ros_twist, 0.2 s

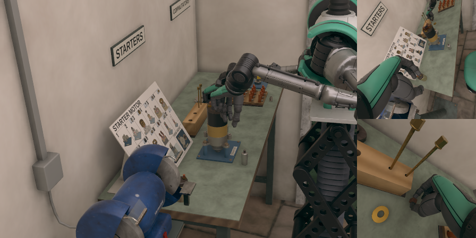R 532 -372 22, 0 1 -100, 97 -24 0, 3, tips 15 33 124, 16 59 126, 6 43 74, -10 41 65, -21 39 59. L 273 370 343, 0 -1 -100, -64 77 -1, 24, tips 15 -27 124, 23 -67 125, 6 -66 125, -10 -41 66, -21 -39 60. Base. Camera 5 1592 956, 30 -85 -44, -95 -31 -5

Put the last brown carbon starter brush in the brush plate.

right_twist: {linear: {x: 0.000, y: 0.000, z: 0.000}, angular: {x: 0.00, y: 0.00, z: 0.00}}
right_gripper: {position: 0.000}
right_thumb: {thumb_x: 0.003, thumb_y: 0.002, thumb_z: 0.000}
right_index: {index_x: 0.003, index_y: -0.012, index_z: 0.000}
right_middle: {middle_x: 0.000, middle_y: 0.000, middle_z: 0.000}
right_ring: {ring_x: 0.000, ring_y: 0.000, ring_z: 0.000}
right_little: {little_x: 0.000, little_y: 0.000, little_z: 0.000}
left_twist: {linear: {x: 0.000, y: 0.000, z: 0.000}, angular: {x: 0.00, y: 0.00, z: 0.00}}
left_gripper: {position: 0.025}
left_thumb: {thumb_x: 0.000, thumb_y: 0.000, thumb_z: 0.000}
left_index: {index_x: 0.000, index_y: 0.000, index_z: 0.000}
left_middle: {middle_x: 0.000, middle_y: 0.000, middle_z: 0.000}
left_ring: {ring_x: 0.000, ring_y: 0.000, ring_z: 0.000}
left_little: {little_x: 0.000, little_y: 0.000, little_z: 0.000}
cmd_vel: {linear: {x: 0.000, y: 0.000}, angular: {z: 0.00}}
